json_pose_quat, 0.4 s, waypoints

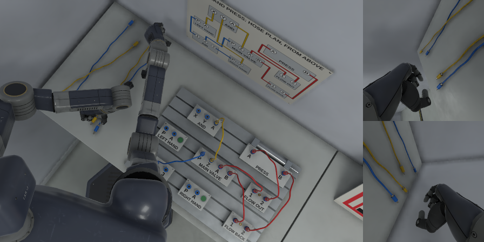R 693 -184 86, 51 -43 -75, 66 75 1, 14, tips 18 27 107, 18 67 108, 6 43 74, -10 41 66, -22 39 59. L 340 54 67, -49 17 -86, -40 -91 5, 13, tips 17 -27 106, 17 -67 108, 7 -44 75, -10 -40 66, -22 -39 60. Base. Camera 118 -290 1237, 20 1 -98, 6 -100 0
{"right": {"position": [0.693, -0.184, 0.086], "rotation": [0.334, 0.330, 0.875, -0.121], "gripper": 0.014, "thumb": [0.018, 0.027, 0.107], "index": [0.018, 0.067, 0.108], "middle": [0.006, 0.043, 0.074], "ring": [-0.010, 0.041, 0.066], "little": [-0.022, 0.039, 0.059]}, "left": {"position": [0.340, 0.054, 0.067], "rotation": [0.030, -0.941, 0.207, 0.265], "gripper": 0.013, "thumb": [0.017, -0.027, 0.106], "index": [0.017, -0.067, 0.108], "middle": [0.007, -0.044, 0.075], "ring": [-0.010, -0.040, 0.066], "little": [-0.022, -0.039, 0.060]}, "base": [0.000, 0.000, 0.000]}

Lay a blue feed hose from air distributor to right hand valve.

{"right": {"position": [0.681, -0.184, 0.036], "rotation": [0.336, 0.328, 0.874, -0.125], "ring": [-0.010, 0.041, 0.065], "little": [-0.021, 0.039, 0.059]}, "left": {"position": [0.317, 0.056, 0.036], "rotation": [0.040, -0.941, 0.119, 0.315], "little": [-0.021, -0.039, 0.060]}}
